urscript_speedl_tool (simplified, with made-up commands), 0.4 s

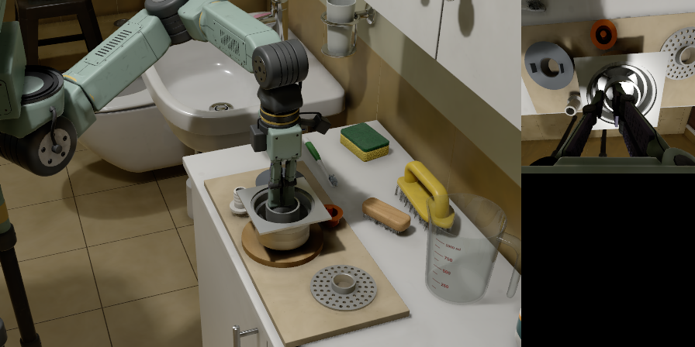R 25 792 1104, 0 100 0, 26 0 -97, 14. Camera 898, -1 56 83, 100 1 0

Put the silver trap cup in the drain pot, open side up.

speedl(in_tool([0.000, 0.000, 0.056, 0.00, 0.00, 0.00]), a=5)
rq_move(237)
